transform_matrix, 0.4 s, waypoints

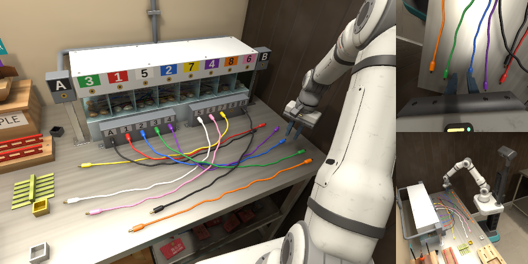R 498 -301 76, 1 0 -100, 84 54 1, 21. Base. Camera -1 259 615, 71 -25 -65, -28 -96 7
matrix: -0.542 0.840 0.007 0.498 0.840 0.543 0.000 -0.301 -0.004 0.006 -1.000 0.076; gripper: 0.021
base: 0.000 0.000 0.000

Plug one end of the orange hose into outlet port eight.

matrix: -0.181 0.984 -0.002 0.416 0.984 0.181 -0.003 -0.334 -0.003 -0.002 -1.000 0.052
